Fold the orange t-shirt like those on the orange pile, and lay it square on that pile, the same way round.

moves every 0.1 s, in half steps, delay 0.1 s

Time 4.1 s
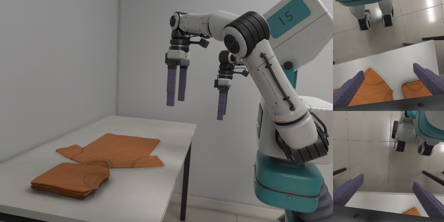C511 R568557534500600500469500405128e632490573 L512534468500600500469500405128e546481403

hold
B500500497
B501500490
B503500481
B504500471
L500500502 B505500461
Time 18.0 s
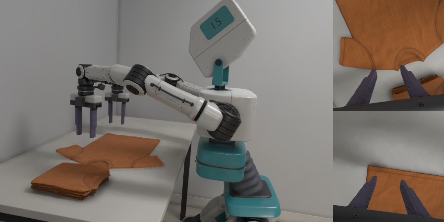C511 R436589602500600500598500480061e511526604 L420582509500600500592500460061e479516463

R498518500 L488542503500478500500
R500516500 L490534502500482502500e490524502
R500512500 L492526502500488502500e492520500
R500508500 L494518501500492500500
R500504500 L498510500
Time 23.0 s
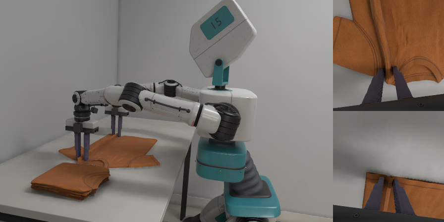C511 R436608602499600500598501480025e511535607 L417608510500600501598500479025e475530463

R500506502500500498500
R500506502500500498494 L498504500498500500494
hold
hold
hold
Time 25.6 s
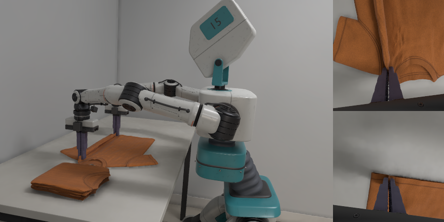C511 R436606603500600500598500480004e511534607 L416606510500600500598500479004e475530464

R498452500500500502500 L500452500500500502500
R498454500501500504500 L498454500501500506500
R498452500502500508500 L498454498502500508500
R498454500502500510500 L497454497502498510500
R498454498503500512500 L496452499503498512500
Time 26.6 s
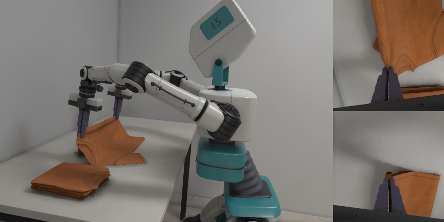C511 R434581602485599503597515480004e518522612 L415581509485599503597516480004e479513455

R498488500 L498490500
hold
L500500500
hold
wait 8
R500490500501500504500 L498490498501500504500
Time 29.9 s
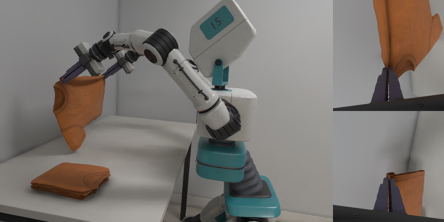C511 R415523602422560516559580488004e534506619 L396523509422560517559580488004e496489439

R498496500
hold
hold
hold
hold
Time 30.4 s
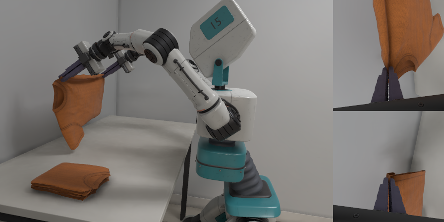C511 R415522602421559516558581488004e534506618 L396522509421559517558581488004e496489439

hold
hold
hold
hold
hold
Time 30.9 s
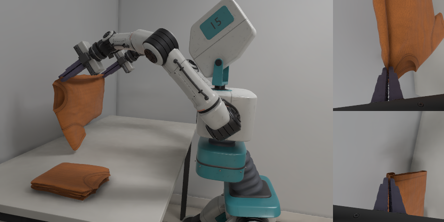C511 R415522602421559516558581488004e534506618 L396522509421559517558581488004e496489439

hold
hold
hold
hold
hold
hold
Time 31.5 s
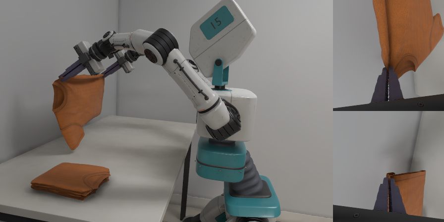C511 R415522602421559516558581488004e534506618 L396522509421559517558581488004e496489439

hold
hold
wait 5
R506504499 L504504499
R510508498500500498500 L510508498500500498500
R516512499499500496500e509494504 L515512495499500496500
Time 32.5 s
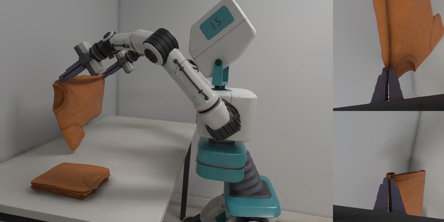C511 R416523602421559516558581488004e535506619 L396523509421559517558581488004e496489439

R520516496499500494500 L521518493499500494500
R525522494499500494500 L525522494499500494500
R529528494498500492500 L530526496498500492500
R534532495498500492500 L533530493498498492500
R537534492498500490500 L537534490498498492500
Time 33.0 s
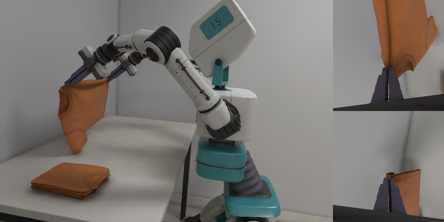C511 R422529601424564515562577487004e538506621 L403529507425564516562577487004e497488436

R541536491498500490500 L539538491496500491500
R541538491500500490500 L539540491498500490500
R539540493500500490500 L539540491498500490500e495512477
R539540491498500490500 L541538489498500490500
R539540491498500492500 L539540491498500490500
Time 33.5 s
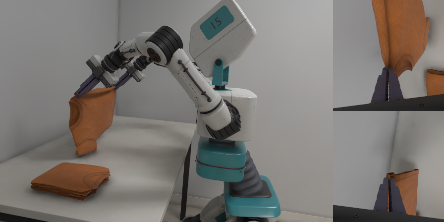C511 R433539598430570514569571486004e543509625 L414539505430570515569571486004e498488431

R539540491498500492500 L539540493498500490500
R539540493498500490500e517504511 L539542491498500490500
R539542491498500490500 L539540489498500490500
R539540491498500490500 L539540491498500492500
R539540491498500490500 L539540491498500490500
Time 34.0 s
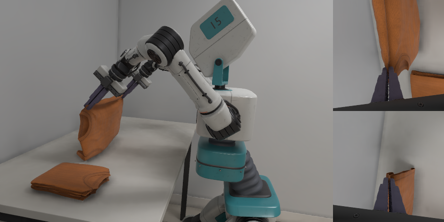C511 R444550596436575513574566485004e548511629 L425550503436576513574565485004e499489427

R539540491498500490500 L539540491498500490500
R539540491498500490500 L539540491498500490500
R539540491498500490500 L539540491498500492500
R539540491498500492500 L541540491498500492500
R539540491498500492500 L541538491498500490500e503498497
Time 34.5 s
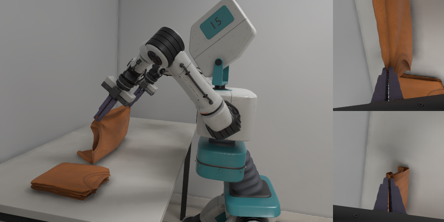C511 R454561594442581512579559484004e551515632 L435561500442580512579559484004e499490424

R541538493498500490500 L539538493498500490500
R541540491498500490500 L539540493498500492500
R539540491498500490500e513506505 L539542491498500492500
R539540491498500492500 L539540489498500490500
R539538491498500492500 L541538491498500490500
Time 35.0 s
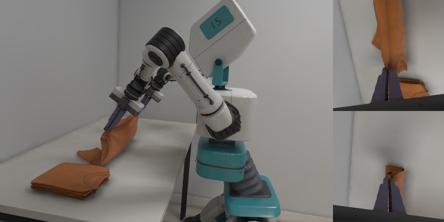C511 R465572591448585510583553483004e555518635 L446572498448585511583553483004e500490422

R539540491498500490500 L541538491498500492500
R539540491498500490500 L539540491498500492500
R539540491498500492500 L537542492498500490500
R539540491498500492500 L537540492498500490500e495500507
R539540493498500490500 L539540491498500492500e498498509
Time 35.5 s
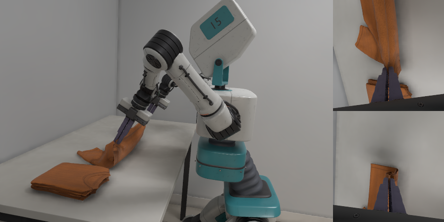C511 R476583589454588509587547482004e559522637 L457583496455589510587546482004e498492422

R538540494498500490500 L539540491498500492500
R537542492498500492500 L539542491498500492500
R537542492500500492500 L537540492498500492500
R537540492500500492500 L537540492498500492500
R535538492498500492500 L535538492498500492500e482518504
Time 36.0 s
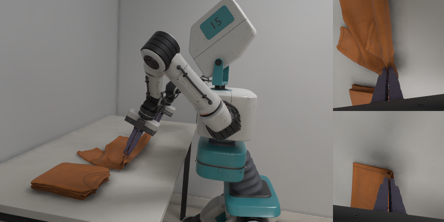C511 R487594587461592508590540481004e561526639 L467594494461592508590540482004e496493424

R533534493499500494500 L531534493499500494500e477528499
R529530494499500494500 L529530494499500494500e480524500
R523524495499500494500 L523526495499500494500
R520520496 L520520496
R516516497500500498500 L516516497499500496500
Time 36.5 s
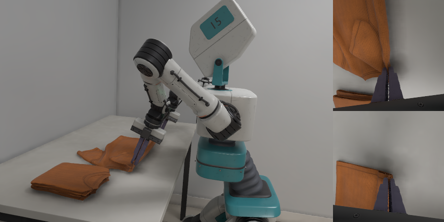C511 R494602585466594507592535481004e563530640 L475602492466594507592535481004e492498425

R510512498500500498500 L512512497
R506506499
hold
hold
L500500500
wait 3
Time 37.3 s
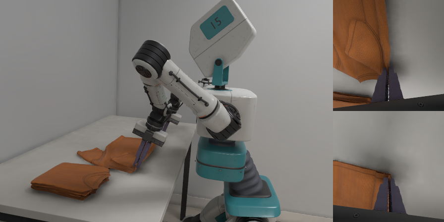C511 R496604585466594507592534481004e564531640 L477604492467594507592534481004e490498426

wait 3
R506502499499500496500e500490498 L506500499500500498500
R512502497499500494500 L512500497499500494500
R518500496498500492500 L518502496498500492500
R523500495498500490500 L523502495498500490500
R525500494497500488500 L525502494497500488500
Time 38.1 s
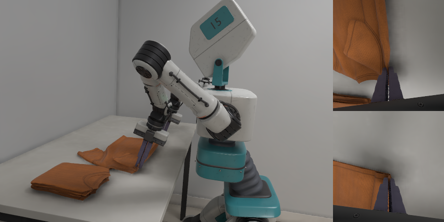C511 R499604584471595506593530481004e564530640 L480604491471595506593530481004e491499425

R525502494497500488500 L525500494497500488500
R523502495497500488500 L523500495497500488500
R523502495497500488500 L523502495497500488500
R520500496498500490500 L520502496498500490500
R516500497498500492512 L516500497498500492512
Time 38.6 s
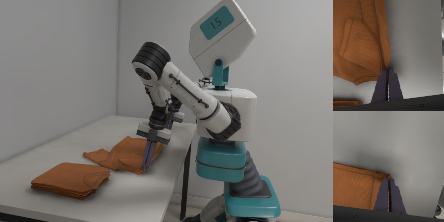C511 R506605583480598504596520480004e564530640 L486605490481598504596520480004e491500423

R514500499499500494500 L514498497499500494500e502494502
R512498499499500494526 L512498497499500494526e502494502
R512496497499500494500 L512496497e502498500
R510494498499500496500 L510494498499500496500
R508492498499500496500 L508492498499500494500
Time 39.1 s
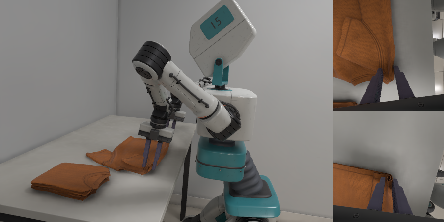C511 R509604582485599502597515480029e565529640 L490604489485599503597515480030e491499423

R506490499499500494500 L506490499499500494500
R504480499 L506480499499500496500
R504466499499500496500 L504466499499500496500
R500448500498500492500 L498450500499500494500
R492438502498500490500 L490438500498500490500
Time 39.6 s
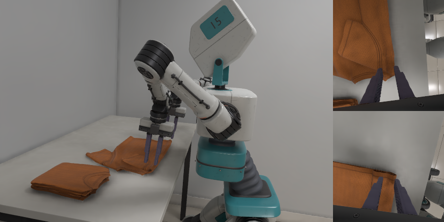C511 R511598582490599501597510480030e565528640 L491598489490599502597511480030e492499420

R482432504498500490500 L484432503498500490500
R479436505500500492500e481464486 L480436504498500492500e513490495
R486462503e487472488 L484460503497500495500
R496488501500500498500
L500500500500500500500
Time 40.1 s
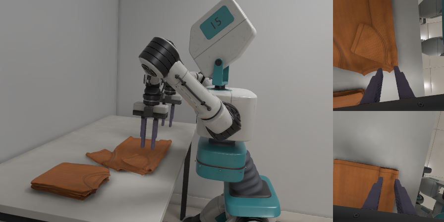C511 R507583583496600501598504480030e561520637 L488583490497600501598503479030e496497417

hold
hold
R490502502 L489500506500502500500
R480502504 L478500513500506500500
R471500506 L464498520500510500500
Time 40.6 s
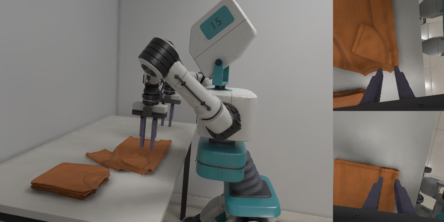C511 R506584583496600500598503480030e561520637 L486583491497600501598503478030e496497417

R463500508500500498500 L454498524500512498500
R453500510 L443496531498514498500
R446502514 L434498535498518500500
R444502514500500500500 L430498538500520500500e476512542
R445502512 L432498535500520500500
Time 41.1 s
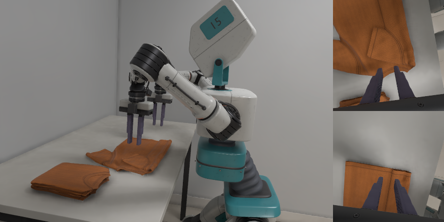C511 R494584586498600500598502480030e554519634 L471583498498600500594502465030e489501425

R447502512500500498500 L434498535500518500500
R447502512 L434500537500518500500
R447504512 L434500535500518500500
R449504511500500500500e467494483 L436500535500518500500
R449504511e467492481 L438502534500518500500
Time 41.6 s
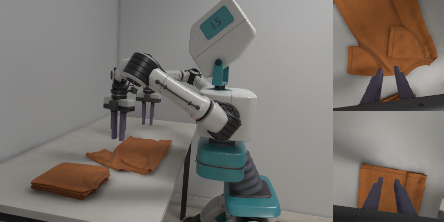C511 R479585589500600499598500480030e544518630 L453582508500600500586500449030e483506438

R452508513 L438508534500518500500
R454518512 L438518534500516502500
R454524512 L438528534500514502500
R453530510 L440536534500514502500
R455534510 L441542531500514502500
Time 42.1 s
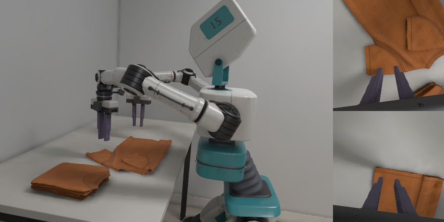C511 R466589592500600499598500480030e535518625 L436587517501600500577499436030e478515453

R461534511 L449540528500512502500
R469530509 L456536524500510502500
R477522505 L467528517500508502500
R484514503 L478520511500506502500
R492508502 L487510505
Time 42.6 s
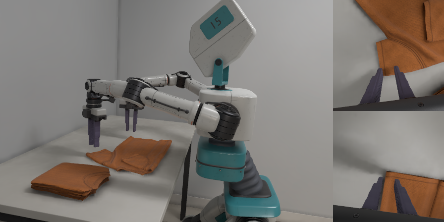C511 R457597594500600499598500480030e527522622 L425597523501600500570499429030e477527469

hold
R500500500
hold
R500502500 L500502500
R500514500 L500514502
R502528500 L500530502
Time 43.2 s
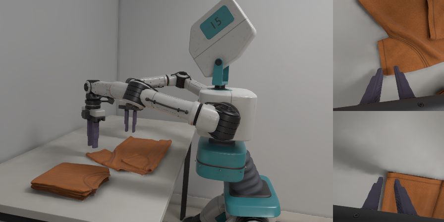C511 R456598594500600500598500480030e527523621 L424598524500600500570500428030e477529471

R502536502 L498536502
R502534500 L498534500
R504528499 L498528500
R502522500 L500522500
R500516502 L500514500
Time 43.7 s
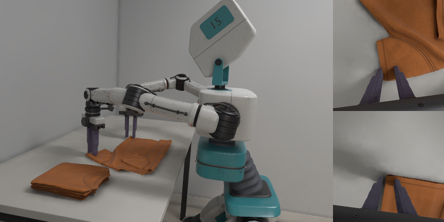C511 R457606594500600500598500480030e526526622 L424606524500600500570500428030e476533471

R500510500 L500510500
R502506500 L498508500
R502504500
R500506500
R500504500500500500494 L500506500500500500493
R502504500 L502506498
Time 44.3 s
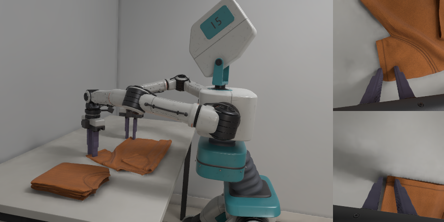C511 R457608594500600500598500480030e526527622 L424608524500600500570500428030e476534471

R504504499500500500488 L502506498500500500490
R508504498 L503506497500500500494
R506504499500500500492 L503506497500500498490
R506504499 L503506495
R506504501500500500495 L503506497500500500495
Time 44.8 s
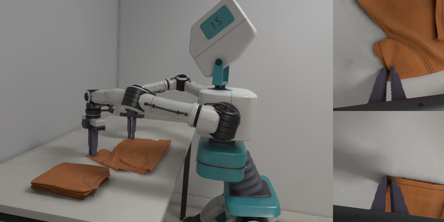C511 R459608594499600500598500480010e527527623 L424608524500600500570500429010e476533469

R508504500500500498495 L505506495500500500495
R508504498 L505506495
R506504499
R504504499500500500500
L502506500498500498490
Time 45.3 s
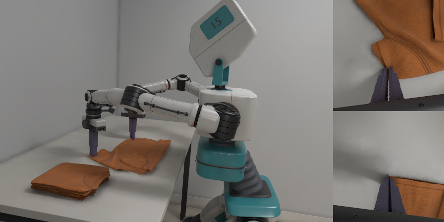C511 R460608594500600500598500480003e528527624 L425608523499600501570501429005e475533467

hold
hold
R500502500500500500500 L502498500500498500500
R500498500500500502500 L502490500502496500500
R500494500501500504500 L502480500502492502500
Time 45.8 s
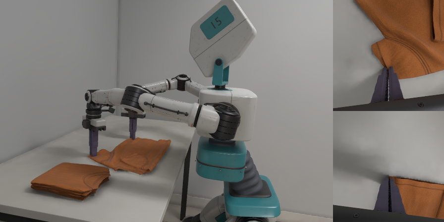C511 R460608594500600500598500480003e528527624 L425608523500600500571500429004e475532468

R502488500501500506500 L504472501503488503500e503470485
R504484499502500508500e516486507 L510464500503484503500
R506484499502500508500 L516458497505482503500
R508482498502500508500 L521458493505480503500
R510484498502500508500 L525458492503478503500
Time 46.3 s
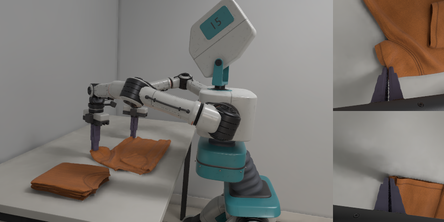C511 R461605593494600501598506480003e531524625 L427600523497600502578504438004e476525462

R512484497502500510500 L531458493503478503500
R514486497502500510500 L537460492503480505500
R516486499502500510500 L543464489503480505500
R518486496502500508500 L546468488503478503500
R518488496502500508500 L550474487503478503500
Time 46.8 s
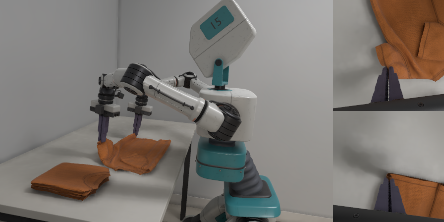C511 R465601593485599503597515480003e538522629 L436589520491599504589510455004e479513452

R520490496502500508500 L554478486503478505500
R521492495502500508500 L556482484501478506500
R521494495502500510500 L556484484501478504500e526458478
R521496495502500510500 L558490485501478504500
R521496495502500508500 L560496485501478506500
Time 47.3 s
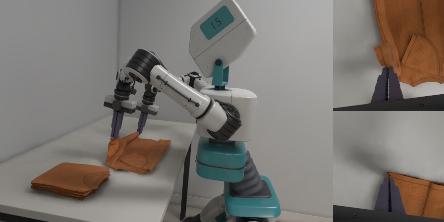C511 R470598592477597505595524480003e545522633 L451583516484599504595516474004e484502443

R521498495502500508500 L558502483501478506500
R521500495502500510500 L556504486501478504500
R521502495502500510500 L556508486501478504500
R521504495500500508500 L554514486501478504500
R520506496502500508500 L552520486499478506500
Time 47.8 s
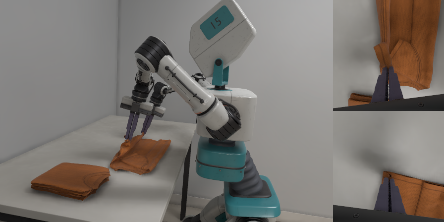C511 R476598590468595507593533481003e552524636 L467583512478598501597522494004e491494441

R518508496502500508500 L549522489499478506500e524474523
R516510497502500510500 L543526489499478504500e522476526
R516510497502500510500 L539530489499478504500e517484529
R514510497502500508500 L535534490499478506500e514488536
R512510497502500508500 L529534494499478506500
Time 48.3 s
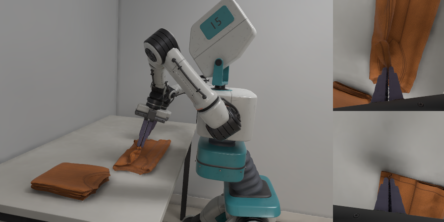C511 R481600589460591508589541481003e558527638 L479590509473596496595527514004e496488447

R508512498502500508500 L521534495499480504500
R506512499502500508500 L516534497499482504500
R504510499502500508500e512522508 L512530497499484504500
R504508499501500506500e507518505 L508526498499486504500
R502506500501500504500e505508503 L504520499500490502500
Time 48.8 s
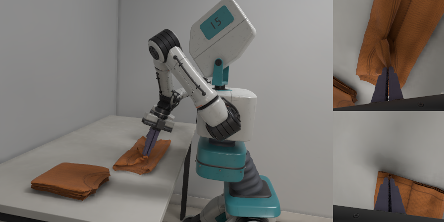C511 R483603589453588510586548482003e561532640 L485599508469595489590533530004e499487458

R498504500501500504500e505504503 L500514500500492502500
Re502502502
R500502500 L500502500
hold
hold
